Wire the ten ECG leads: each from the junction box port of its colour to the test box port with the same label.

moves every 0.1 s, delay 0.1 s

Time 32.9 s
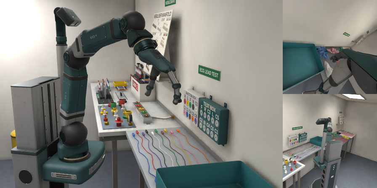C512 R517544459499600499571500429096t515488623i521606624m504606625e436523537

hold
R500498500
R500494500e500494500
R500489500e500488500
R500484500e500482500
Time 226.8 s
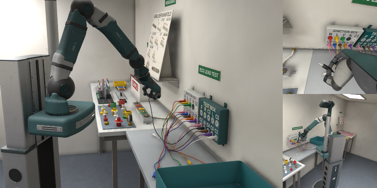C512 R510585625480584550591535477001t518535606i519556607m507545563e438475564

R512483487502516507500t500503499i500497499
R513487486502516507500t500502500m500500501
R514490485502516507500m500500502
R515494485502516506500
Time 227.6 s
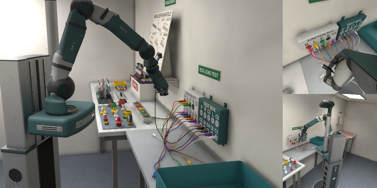C512 R524576613493577564558555440001t517534607i519556608m507544566e440475561

R520503483502517505500t501504498
R520504483502516505500
R522508483502517505500
R524514483501517506500t501505498i501496498m500501499
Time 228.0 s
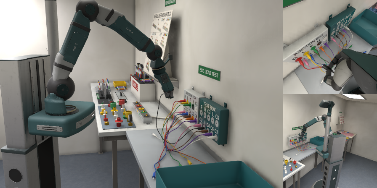C512 R533578607504575566537561430001t518534606i519556608m507544566e446478562

R527520484501515505500i501495498m500501498
R527528486501512503500t501506497i501494497
R523530489501509501500t501506497
R517526492501505501500t501507497i501494496m500500499
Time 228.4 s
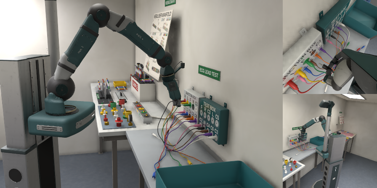C512 R544589601512574566520563425000t518535606i519556608m507545564e458484564

R510518495500503500500
R504508498t501505498i500495497
Rt501503499i500497499
Rm500500501
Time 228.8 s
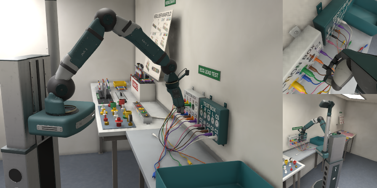C512 R547594600513574566518563425000t518535606i519556608m507545563e462486564

R500500499m500500502
hold
Rm500500502
Rt501506497i501494496
Rm500500499
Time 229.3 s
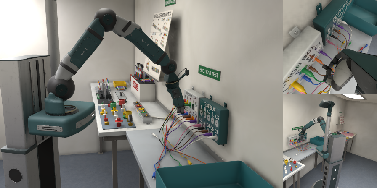C512 R546594600514574566518563425001t518535606i519556608m507545565e462486564

Rt501507497i501493496m500500498
hold
Rm500500498
hold
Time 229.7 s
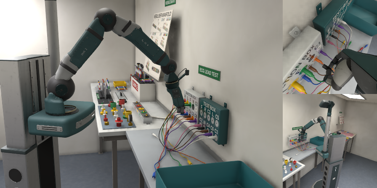C512 R546594600514574566518563425000t518535606i519556608m507545563e462486564

hold
R504499500
R508498501
R510499502
R510500502
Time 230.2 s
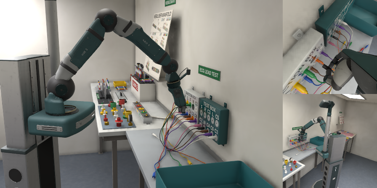C512 R549593601513574566518563425000t518535606i519556608m507545563e463488565

R509499501
R507500501
R506500501
R505500501
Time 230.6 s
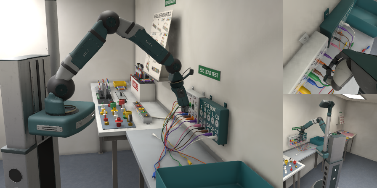C512 R552593601513574566518563425000t518535606i519556608m507545563e465489565

R505499501
R505499501
hold
hold
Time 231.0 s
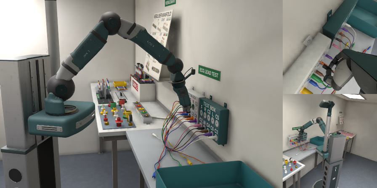C512 R554593602513574566518563425000t518535606i519556608m507545563e467490565

Rt501508496i502492496
Rt501510495i502491495
Rt501509496
R502500500t502513493i502487492
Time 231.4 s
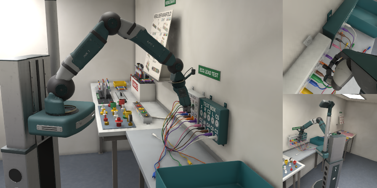C512 R554593602514574566518563425000t518535606i520556608m507545563e467490565

R503499501t501515492i502485491
R505499501t502516491i503484490
R507499502t503518490i504483488
R508499502
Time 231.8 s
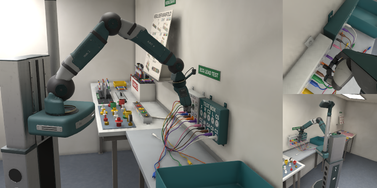C512 R556593602514574566518563425000t517536606i519556608m507545563e468491566

R508500502
R508499502500501500500
R508499503
R508499503
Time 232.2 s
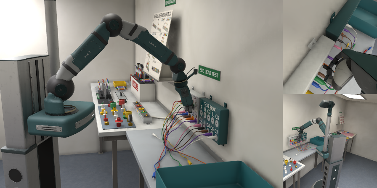C512 R557593602514574566517563425000t517536606i519556608m507545563e469492566

R507500502
R507499502
R508499502
hold
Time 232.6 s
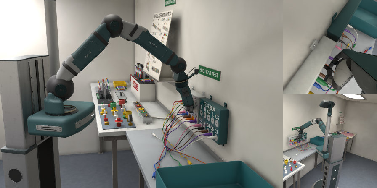C512 R558593603514574565517563425000t516536606i519556608m507545563e469493566

hold
R505500502500499500500t502510495i502489494
R501498500t500501500i500499500
R496493496500499499500t500498500i500502500
R491486492500498499500t500496501i500504500
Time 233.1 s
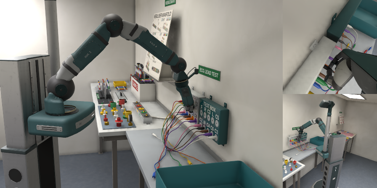C512 R558592602514574566517563425000t516536606i518557609m507545563e469492566

R482479492499493498500t500491500i499509499m500499502
R476476495498488496500t501494501i499508499m500499506
R476479502498485495500t501497500i499505499
R479484507497484495500i500501500m500500506
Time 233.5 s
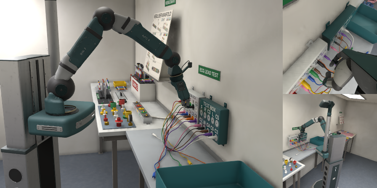C512 R548583600508575566533560427011t517529607i517566608m507544567e458484562

R481488509497483494500m500500506
R482490510497483494500
R482491512497483494500m500500503
R484493512497483494500
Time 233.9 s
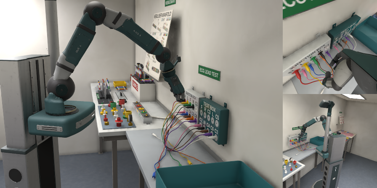C512 R541579603500577564552554434011t517529607i518566608m507543573e452480561

R484495512497483494500
R484496513496483494500
R484496513496483494500
R484498512496484494500
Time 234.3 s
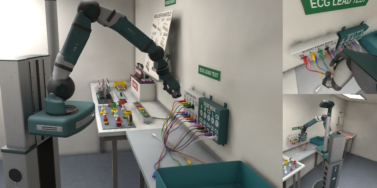C512 R533576608491581558574544450011t517529607i518566608m507543574e444477561

R485500512497484493500
R486502513496484493500
R485503513496483493500
R485505513496484493500
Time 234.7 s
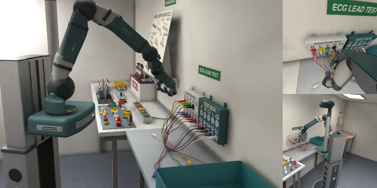C512 R527577613486585550589533468011t517529607i518566608m507543574e441476561

R485507513496484493500
R486510513496484493500
R487513512496484492500
R486516512496484492500
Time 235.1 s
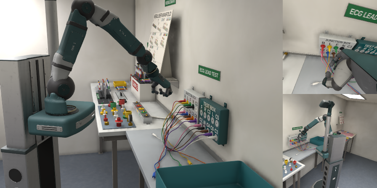C512 R521582618485590541597521488011t517529607i518566608m507543574e439475562

R486519512496484492500
R487523513496485492500
R488529512496485492500
R488535512496485492500
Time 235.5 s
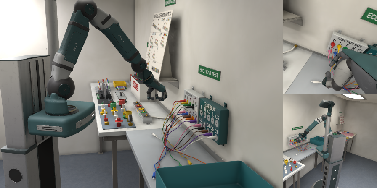C512 R516592622488594532599509510011t517529607i518566608m507543574e442477566

R489542511496486492500
R492547510496487492500
R496551508497490494500
R500552505498494496500
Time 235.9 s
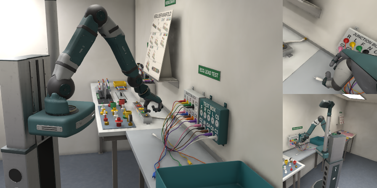C512 R513611626493597524596500529011t517529607i518566608m507543574e454485576

R504550502499497498500
R507546499499500500500
R509536497500502501500
R508525497501503501500
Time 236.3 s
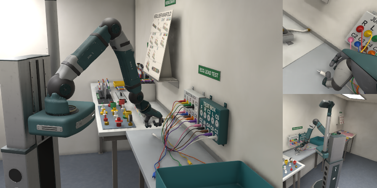C512 R515631626493597522595500530011t517529607i518566608m507543574e467498584

R504513498
hold
hold
hold
hold
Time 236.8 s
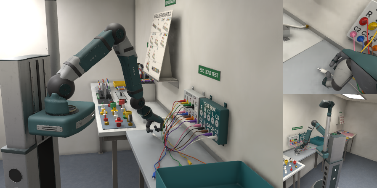C512 R516634626493597523596500528011t517529607i518566608m507543574e469501585

R501506499
R501511498
R501513498
R501512499500500500500
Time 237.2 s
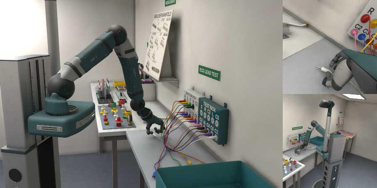C512 R517638625493597523596500528011t517529607i518566608m507543574e471504586

R500510500
R500507500
R500504500
hold
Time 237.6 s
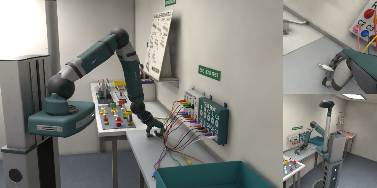C512 R517641625493597523596500528011t517529606i518566608m507543574e473506587

hold
Rt500505500i500495500
hold
Ri501495500
Ri501495500
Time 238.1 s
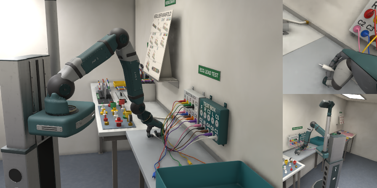C512 R517641625493597523596500528005t517533606i518562608m507543574e473506587

Rt500501500i500495500
Rt500497500i500495500
Rt500499500i500499499
Rt501502499i501498498m500500499
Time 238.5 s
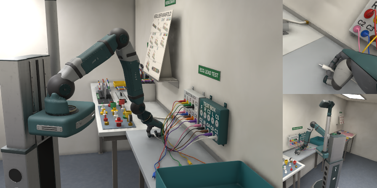C512 R517641625494597523596500528003t517533606i518557608m507543574e473506587

Rt501506497i501497497m500500497
Ri501496498
R500494499t500506498i500494498m500500497
R498484498501501500500t500503499i500496499m500500497
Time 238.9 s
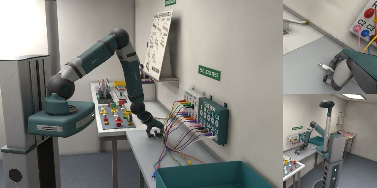C512 R517641625493597523596500528000t518535605i519557607m507544571e472506587

R495473496503504501500t500501500i500498499m500500497
R493462493506508502500m500500497
R492455491507511504500m500500497
R493453491508513506500t500502499i501497498
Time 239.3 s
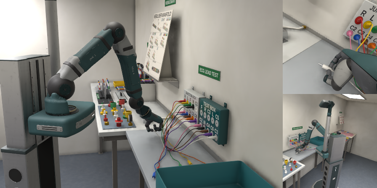C512 R515630624494596528598500522001t518535606i518557608m507544568e467498583

R496453491507514508500i501496498m500501498
R500454492506514509500t500503498m500501498
R504455493505514510500t500504498i501495498m500501498
R506458493504514511500
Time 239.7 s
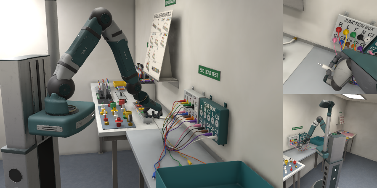C512 R513608620490591541599511500001t518535605i519557607m507545564e450482570

R507460493503514511500t500505498i501494497m500500499
R508463492503514510500t500506498i501493497
R509467491503514510500
R509471491502514510500t500505498i500495498m500500499
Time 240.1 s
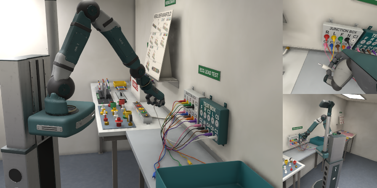C512 R516593618486587547595524483001t518535606i519556608m507545563e443477565

R510475490502515509500t501506497i501494497
R510478488502515509500t501504499i501496498
R510482487502515508500t501502499i501497498m500500501
R510486487502516508500m500500502
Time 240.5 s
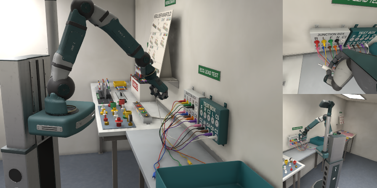C512 R520581613486583554583540461001t518535606i519556608m507545563e438475560

R511490486502516508500
R511493485502516507500t500503499m500500502
R512496484502516506500
R512498484502517506500
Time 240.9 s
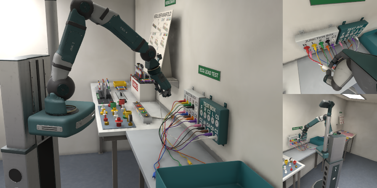C512 R525577607490580560567550445001t518534606i519556608m507545565e440475559

R513500483502517506500
R513501483502517506500
R515503483502516506500
R516505483502516506500
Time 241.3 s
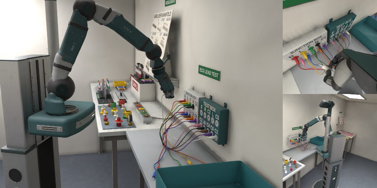C512 R531576601499577564547557432001t518534606i519556608m507545565e444476559

R519509483502517505500
R522514483502517505500t500504498i500496498
R525521484501515505500i500495498m500500499
R526529486501512503500t501505498m500500498
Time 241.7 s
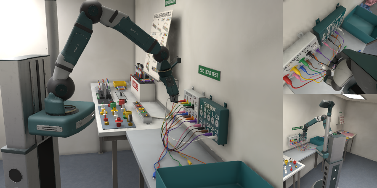C512 R539581594509576565524561425001t517534606i519556608m507545565e453481560

R522531489501509501500t501506498i501494497
R515526493t501506497
R509516496500502500500i501494496
R504507498i501494497m500500499
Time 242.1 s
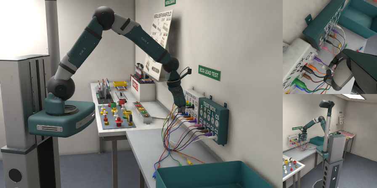C512 R548593591513576564514563423000t518535606i519556608m507545564e463486561

Rt500503499i501496498
Rt500502499i501497498m500500501
hold
Rt500504498i500496498m500500502
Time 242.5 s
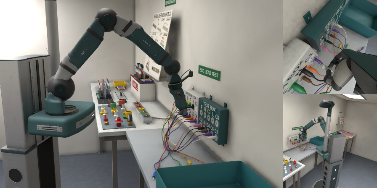C512 R549594591514575564514563423001t518534606i519556608m507545563e463487561

Rt501506497i501494497
Rm500500499
Rt500507497i501493496
hold
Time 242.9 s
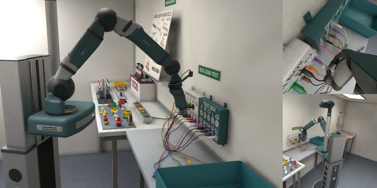C512 R549594591514575564514563423001t518535606i519556608m507545564e463487561

hold
R504500499
R509500499
R511500500
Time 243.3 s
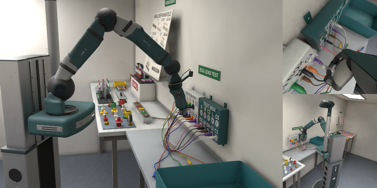C512 R550594590514575564514563423000t517535606i519556608m507545563e464487561

R510500502
R509500502
R507500501
R506500501
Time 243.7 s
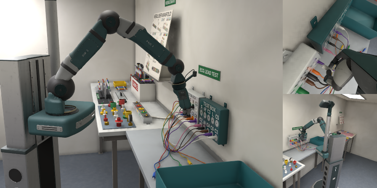C512 R554594591514576564514562423000t517535606i519556608m507545563e467489562

R505499501
R504499501500501501500
R504499501500502502500
R503499501
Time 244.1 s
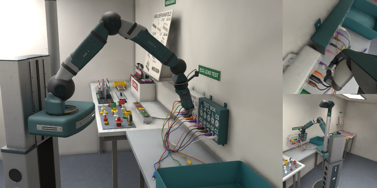C512 R556594592514576564513563423000t517535606i519556608m507545563e468490562

hold
hold
hold
hold
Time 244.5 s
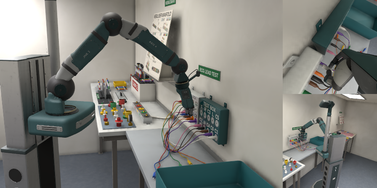C512 R556594592514576564511563423000t517535606i519556608m507545563e468491562

R502499501500502501500t502508497i502492496
R503498501t502508496m500500499
R505498501500501501500t502509496i502490495
R507498501t502511494i502488493
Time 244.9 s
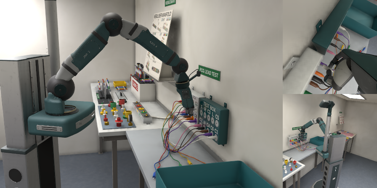C512 R557593592514576563509563423000t517535606i520556608m507545563e469492562

R509499502t502513493i502487492
R508500502t502515492i503486491
R507500502t503516491i503484490
R508500502t504518490i504483488
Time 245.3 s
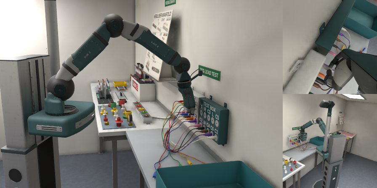C512 R559593592514576563509563423000t516536606i519556608m507545562e471493563

R508500502t504517490
R507500502
R507500502
hold
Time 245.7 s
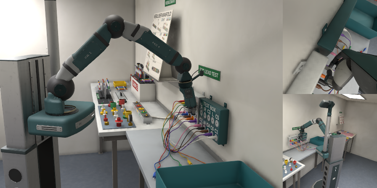C512 R560593593514576563509563423000t516536606i519556608m507545562e471493563

R507500502
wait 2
R504500501t502509496i502490495
R501499500t501500500i500499500
R497493495t500498500i500502500
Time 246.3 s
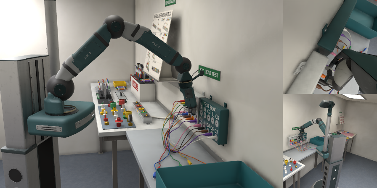C512 R560593593514576563509563423000t515536606i519556608m507545562e471493563

R493487489499498499500t500495501i500504499
R487481484499493497500t500493499i499509498m500499503
R484478481498488496500t501494501m500499506
R485480482497485495500t501497500i499505500
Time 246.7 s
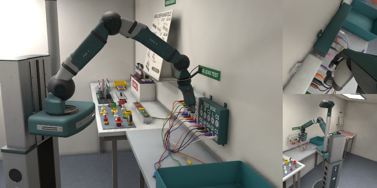C512 R556587588512576564516562423008t516530606i518563607m507544564e464487559

R488483485496484495500m499500506
R490486486496483494500t501500500m499500506
R492487486496483494500
R492489487495484494500m500500503
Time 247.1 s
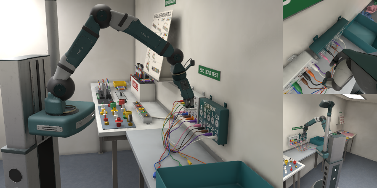C512 R551580581504579561540555426011t517529606i517566608m506543572e456482555

R493490487495484494500
R494490486494484494500
R495490486494485494500
R495490485494485494500
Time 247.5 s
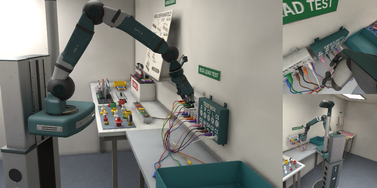C512 R548576576498583556558546433011t517529606i517566608m506543574e452479554

R496491485493485494500
R496492484492485494500
R497493483492485493500
R497494483492485493500
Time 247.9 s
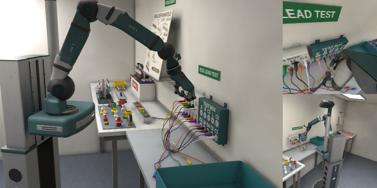C512 R546572569495588546576534445011t517529606i517566608m506543574e447477551

R497494483491486494500
R497496482491486494500
R498497482490486494500
R498499482490486495500
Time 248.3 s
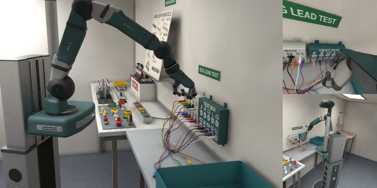C512 R545570561495595531590517461011t517529606i517566608m506543574e441475549

R499501482489487495500
R499502482489487494500
R498504481489487494500
R499506481488488495500
